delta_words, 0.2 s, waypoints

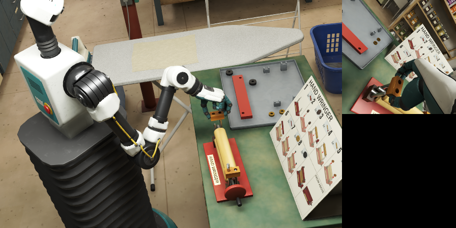R 22 1108 1217, 10 98 -17, 99 -8 14, 45, tips 15 14 124, 24 73 125, 6 73 125, -10 43 56, -22 42 51. Base. Camera 1291, -9 66 74, 99 14 0

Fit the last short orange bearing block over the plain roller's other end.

R down 6 close 15t501522496i499490498m500489497r500500500l500500500 B500500500
